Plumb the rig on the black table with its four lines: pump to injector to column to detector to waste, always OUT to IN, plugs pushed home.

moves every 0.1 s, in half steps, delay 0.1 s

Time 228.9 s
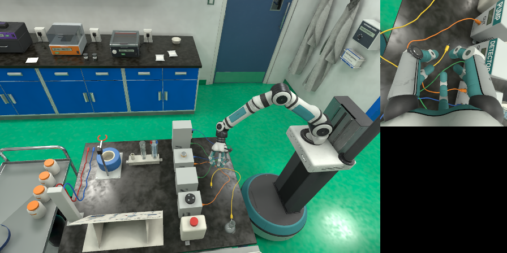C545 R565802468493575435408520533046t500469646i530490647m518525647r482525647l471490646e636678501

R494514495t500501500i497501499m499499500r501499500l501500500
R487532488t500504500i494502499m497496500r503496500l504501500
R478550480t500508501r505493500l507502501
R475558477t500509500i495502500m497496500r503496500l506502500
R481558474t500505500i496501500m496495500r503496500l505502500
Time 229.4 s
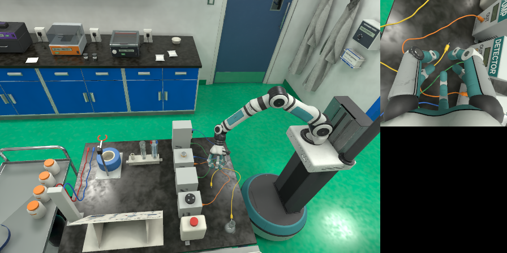C545 R561811465493575435408520533037t500474647i525492646m516522647r485521647l475492647e631687499

R489550476t500504500i496501501r503496500l505502500
R495534482t500502499i498501499m498498499r502498499l503501499
R500522489t500506498i494502497m496495497r505494497l507502497
Rt500501500i499500500m499499500r501499500l501500500
Rt500499501i499500501
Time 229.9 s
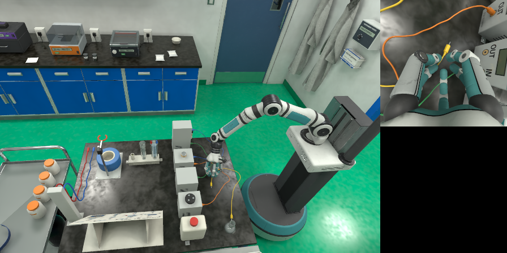C545 R559821460493575435408520533023t500482645i519494645m512517646r489516645l482494645e627695497

R501498501m501501501
hold
hold
hold
R499496480
R496498461
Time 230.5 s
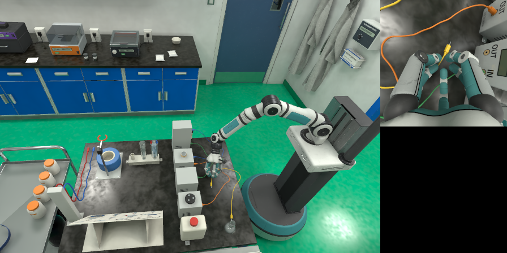C545 R558821458493575435408520533025t500480647i519494647m512517646r488517647l481493647e627695496

R495504452
R498512455
R499518469
R499522483
R501518496
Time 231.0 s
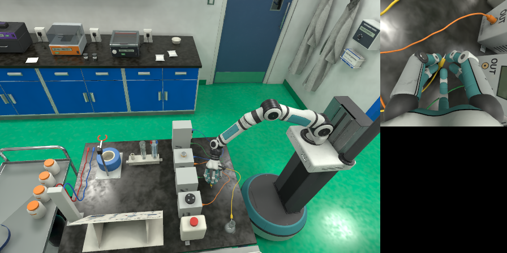C545 R557825448493575435408520533025t500480647i519494647m512517646r488517647l481493647e626699491

R503514500
R501508501500498500500
Rr497501501l497501501
hold
Rr495503502l495502502
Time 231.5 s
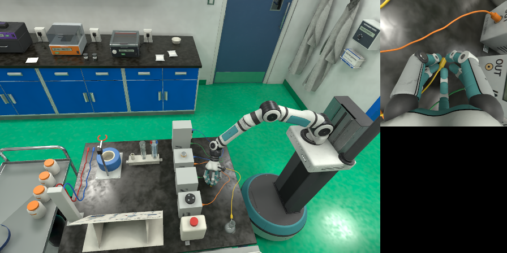C545 R557827448494576435407520532023t500480647i519494647m512517646r491514645l484492645e626701491

Rl494503502
Rt500504500i497501500m498498500r498500502l499503502
R503506500t500505500i495502500m497496500r500498502l501503501
Rt500506500i495502500l502503501
R504508498t500506500i495502500m497496500r500497501l502503501
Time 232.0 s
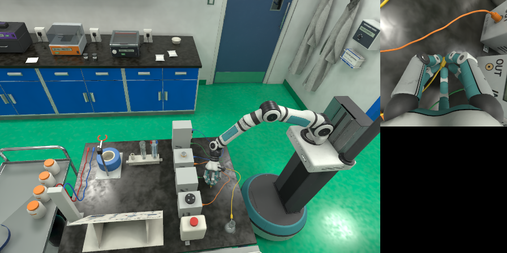C545 R557827448494576435407520532016t500484647i516495647m510514647r493512645l487493645e625701491

Ri495502500m497496500r496502501l496501501
R504508498m497496500
Rt500504497i494502497m497496497r500496499l502503499
Rt500505497i494502496m496495496r501494499l504504499
Rt500505497
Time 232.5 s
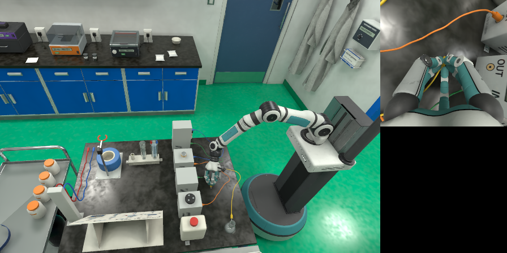C545 R557828448493575435407520532009t500488646i511497646m508510646r495511645l489494644e625701491

hold
hold
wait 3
R504496498499504501500
R504486498494508503500
R504474498488514510500
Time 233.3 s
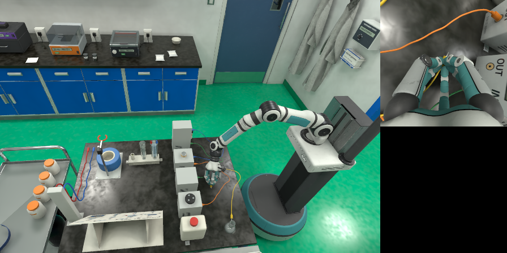C545 R557827448491574434408520535008t500488646i510497646m508510645r495511646l489495646e626700491

R503466500482524516500
R507466498481534518500
R506468497481540518500
R505474494484542518500
R504478493486546515500
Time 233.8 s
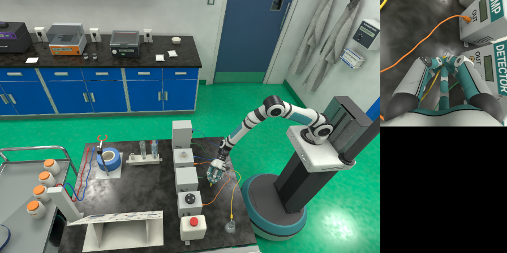C545 R557818446459560431420513559008t500489646i510497646m508510645r495511646l489495646e629690491

R503484491489548512500
R501486487490550507500
R500490486493554502500
R497492486498556496500
R494496486500554492500
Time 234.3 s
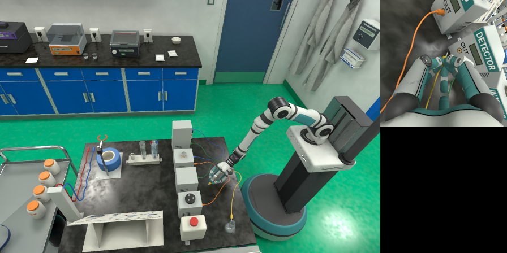C545 R556815444429554454455515588008t500489646i510497645m507510645r495511646l489495646e633685478

R490498485500552486500
R483500486498552479500
R475500485498550473500
R474500487496544475500
R474500487495532479500
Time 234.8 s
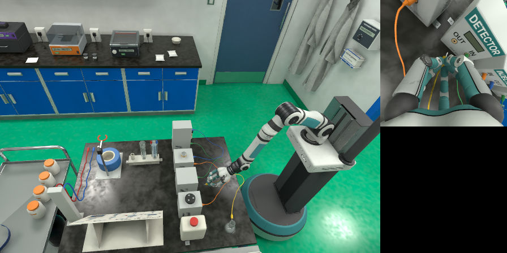C545 R551817441428568487501520598008t500489646i510497645m507510645r495511646l489495646e638682465

R477500492497520486500
R480500495498508493500
R486500498
hold
hold
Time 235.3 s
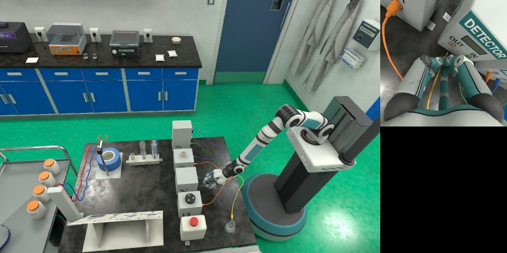C545 R546818439432572492511521597008t500489646i510497645m507510645r495511646l489495646e637684464

hold
R487496499500504500500
R474496498500506497500
R474498498500504497500
R482498499500504500500
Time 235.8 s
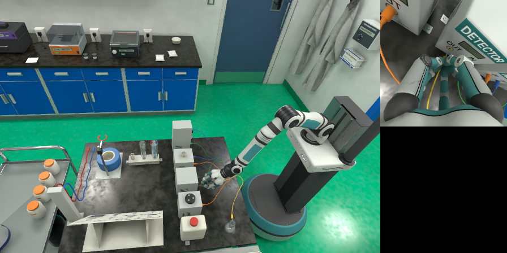C545 R542817439432573494514521597008t500489646i510497645m507510645r495511646l489495646e636686463

R487498499
R490498499
R490496502
R490496502
hold
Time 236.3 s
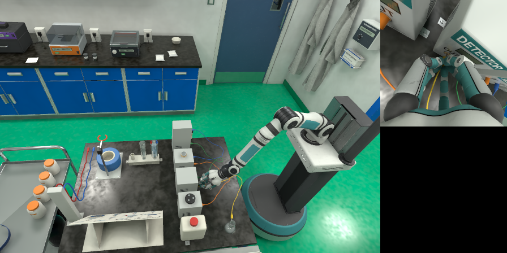C545 R539818438432573494515521597008t500489646i510497645m507510645r494511646l488495646e636687463

Rr502494497
hold
hold
R489494500499500510500t500505498i494501497m497496497r503493496l506503497
R482490499498500517500t500502499i498500499m499498499r501496498l503502498
R480490498498500520500t500503498i496501498m498497498r502494497l505503497
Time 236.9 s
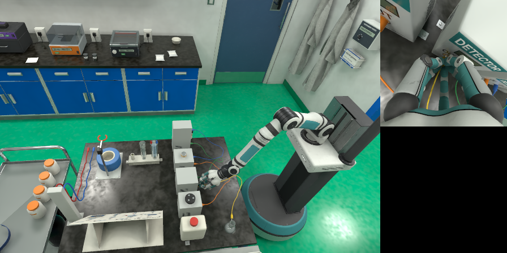C545 R538817438429570494514522597008t500490646i510497645m507510645r493512647l487496646e635688463

R477486498498500520500t500504498i495501497m497496498r504492496l508503496
R476488497498500514500
R479488496t500504498i494501497m497495497r506490495l511503495
R474486498t500501499i498500499m500498499r503494497l507501497
R473486500l507501497
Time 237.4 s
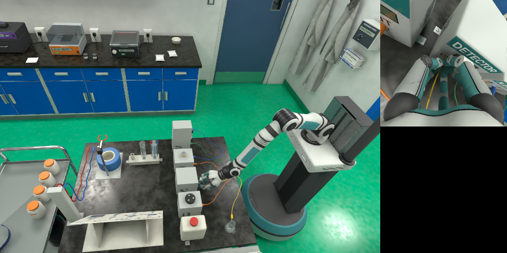C545 R537816438424565494512523596008t500490645i510498645m505510645r491514648l484497647e635690462

R475488501i499500499
R477492501r506493496
R490498502
R501504501
R509506503
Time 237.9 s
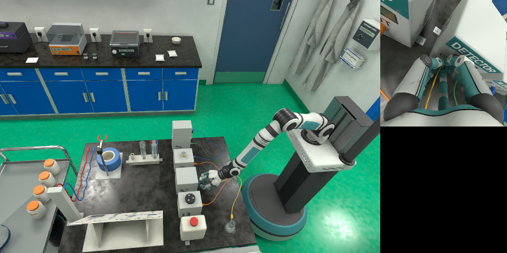C545 R537817438424564494512524596008t500490645i511498645m505510645r491513647l485495647e635690462

R510504504
hold
hold
hold
hold
R509496503
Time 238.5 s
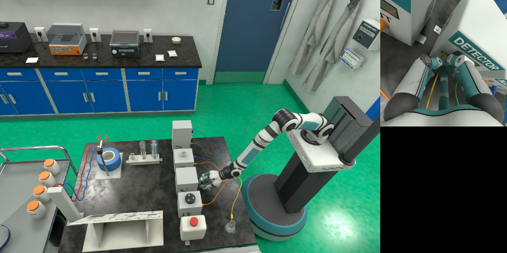C545 R538817438423563493511524596007t500490645i511497645m506509645r494512646l487494646e635690462

R517492502t500498500i500500499m501501500r500498499l501502499
R523488502499492499500t500494501i505498501m504505501r497502500l496500500
R527484500499484499500t500491501i508497501m505507501r495505500l493499500
R538482500500474497500t500492501m505506501
R549480491501466496500i505498501m503504501
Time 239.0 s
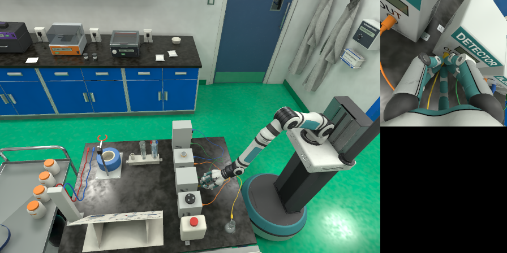C545 R543815438424564487504524597018t500483646i516495646m510514646r491513646l484495646e637684464

R562482484503458494500r498502501l498499501
R570484475503452494500
R575488466503448494500
R576494459503446494500
R575498452503444494500
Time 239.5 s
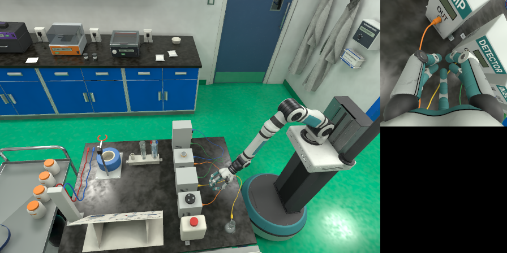C545 R561812430438568460465522591025t500480647i519494647m512517646r488516647l481493647e640676469

R572502449504444493500
R566508447505444494500
R560512447504444496500
R552516450506446497500
R544520453506446497500
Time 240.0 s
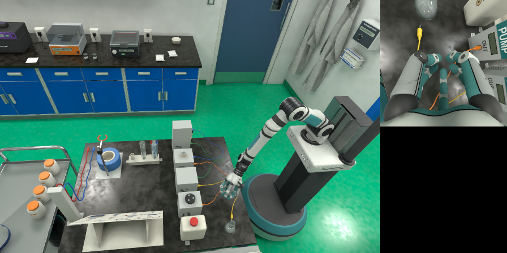C545 R579814415468572439426521564025t500480647i519494647m512517646r488516647l481493647e640677467

R531522461506452497500
R522522471504460498500
R513518480501476499500
R507518487
R501510493
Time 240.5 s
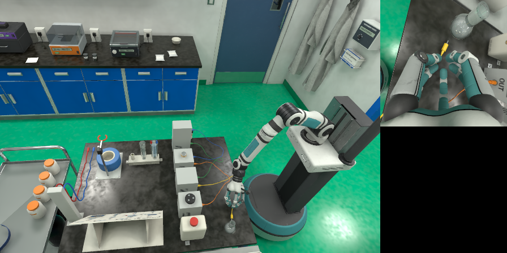C545 R586820406490575435409520537025t500480647i519494647m512517646r488516647l481493647e637683464

R501502499
hold
hold
R501498482
R497498462
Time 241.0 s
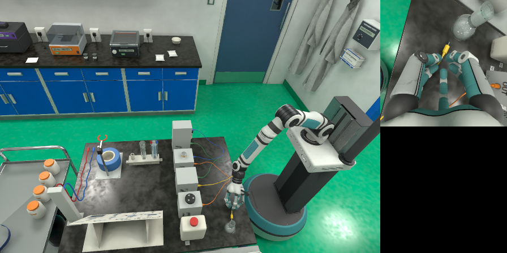C545 R586821404490575435409520537025t500480647i519494647m512517646r488516647l481493647e637684463

R497504453
R496512458
R499520472
R500522486
R501518496
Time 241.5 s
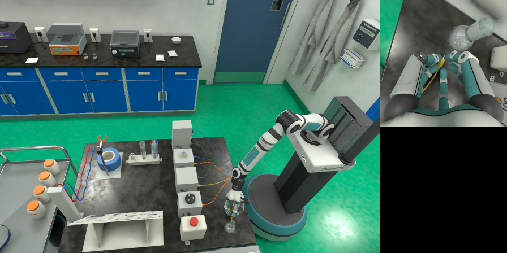C545 R585826395490575435409520537025t500480647i519494647m512517646r488516647l481493647e637690457

R500512500
R503508503
Rr498502501l497501501
Rr496503502l496502501
Rl495502501
Rt500502500i498500500m499499500r497501502l497502502
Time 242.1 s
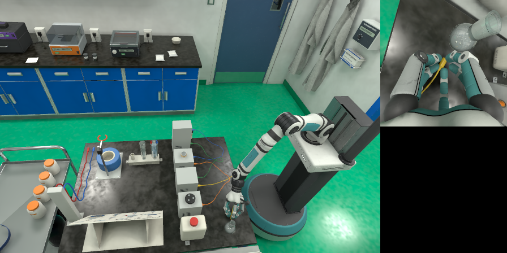C545 R584827394490575435409520537022t500480647i519494647m512517646r491515645l484493645e636691457

R501504501t500505500i495501500m498497500r500498502l501503502
R501506501
R503508503t500505500i495502500m497496500r500497501l502503501
Rt500505500i495502500m497496500r497501501l496501501
R503506500m497496500l495501501
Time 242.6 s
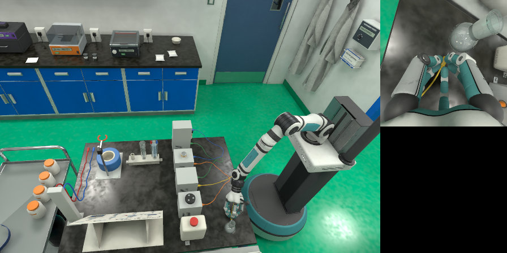C545 R584827395490575435409520537014t500485647i514495647m510513647r495512645l489494645e636692457

R503508500t500501499i498501499m499499499r497499500l499502500
Rt500502497i496501497m498497497r499496499l502503499
Rt500502498r499496500
Rt500504499i496501498m497497498r499496500l502504500
hold
